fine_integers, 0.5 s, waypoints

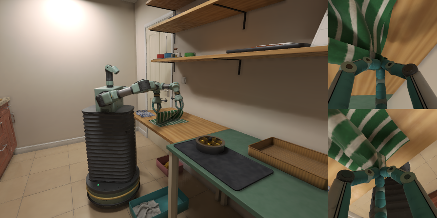R 462 32 128, 0 0 -100, -64 -77 0, 3, tips 0 -13 142, 7 -1 145, -8 -2 145. L 700 191 130, 25 -1 -97, 16 99 3, 3, tips 0 6 146, 10 -6 141, -6 -8 146. Base. Camera 632 -1552 546, -6 97 -24, 100 7 1
46188,3208,12759,29511,-10640,-28,262,0,-1327,14221,692,-100,14513,-751,-162,14496,69979,19086,13048,2337,28746,131,261,0,576,14577,992,-610,14128,-649,-827,14636,0,0,0

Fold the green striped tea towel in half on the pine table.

48417,-23,8512,29512,-10628,-12,1654,0,-54,13540,-2183,-1208,12324,2042,-1146,12313,72362,15905,8741,2381,28316,55,1524,0,-1583,13076,-613,344,13052,2105,1227,12237,-7,1,0
